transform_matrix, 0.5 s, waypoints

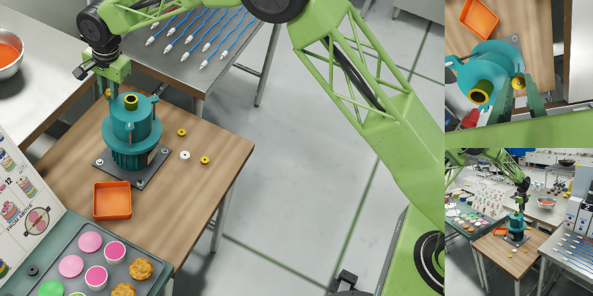R 988 2 233, 0 0 -100, 100 1 0, 23. Base. Camera 417 723 1190, 19 -59 -78, -88 -45 12
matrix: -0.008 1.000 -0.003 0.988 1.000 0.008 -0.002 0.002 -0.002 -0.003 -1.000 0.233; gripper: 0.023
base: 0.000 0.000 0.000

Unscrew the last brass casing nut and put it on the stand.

matrix: -0.718 0.696 -0.001 0.988 0.696 0.718 0.000 0.002 0.001 -0.001 -1.000 0.233; gripper: 0.000
